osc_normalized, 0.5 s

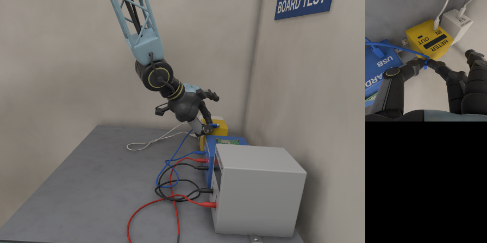R 968 -87 117, 78 8 -62, 43 66 61, 4, tips 0 -16 176, 30 98 175, 0 11 178, -30 98 175. Camera 413 -744 378, 55 79 -29, 83 -55 7

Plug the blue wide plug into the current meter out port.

[-0.133, 0.015, 0.089, 0.047, -0.042, -0.029, 1.00, 0.000, 0.031, -0.018, 0.000, -0.025, 0.009, 0.000, -0.044, -0.025, 0.000, -0.025, 0.009]
